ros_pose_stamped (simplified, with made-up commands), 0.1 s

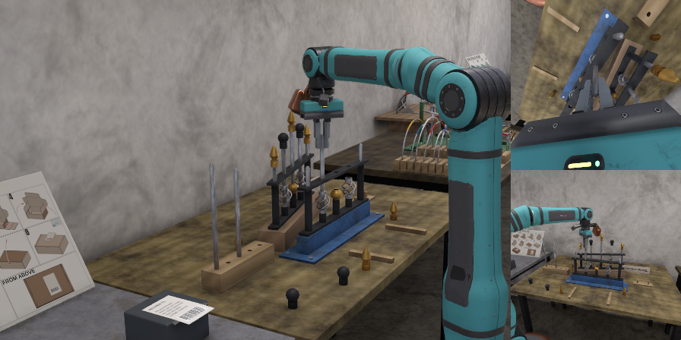R 598 -185 1054, 0 0 -100, 58 82 0, 11. Base. Camera -493 1232 1410, 67 -70 -23, -73 -68 -3
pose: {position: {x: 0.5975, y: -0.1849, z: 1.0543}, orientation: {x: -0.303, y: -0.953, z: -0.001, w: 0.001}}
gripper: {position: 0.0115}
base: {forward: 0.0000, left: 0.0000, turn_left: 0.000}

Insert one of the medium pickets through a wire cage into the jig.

pose: {position: {x: 0.5973, y: -0.1850, z: 1.0280}, orientation: {x: -0.303, y: -0.953, z: -0.002, w: 0.002}}
gripper: {position: 0.0000}
